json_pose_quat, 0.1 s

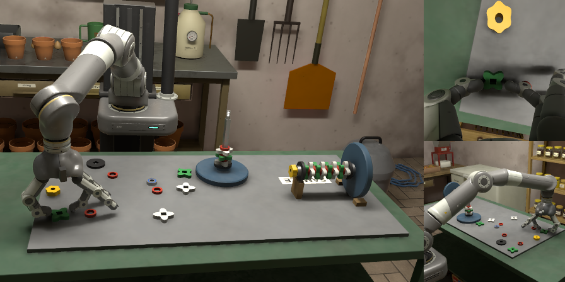R 757 -170 25, 0 0 -100, -29 96 0, 40, tips 0 -33 158, 30 122 159, 0 30 160, -30 124 157. Base. Camera 1807 -28 713, -89 19 -41, 16 98 9
{"arm": {"position": [0.757, -0.170, 0.025], "rotation": [0.000, 0.148, -0.989, -0.002], "gripper": 0.040, "thumb": [0.000, -0.033, 0.158], "index": [0.030, 0.122, 0.159], "middle": [0.000, 0.030, 0.160], "ring": [-0.030, 0.124, 0.157]}, "base": [0.000, 0.000, 0.000]}

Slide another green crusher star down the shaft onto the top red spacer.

{"arm": {"position": [0.757, -0.171, 0.018], "rotation": [-0.001, 0.148, -0.989, -0.001], "gripper": 0.032, "thumb": [0.000, -0.028, 0.158], "index": [0.030, 0.125, 0.156], "middle": [0.000, 0.026, 0.160]}}
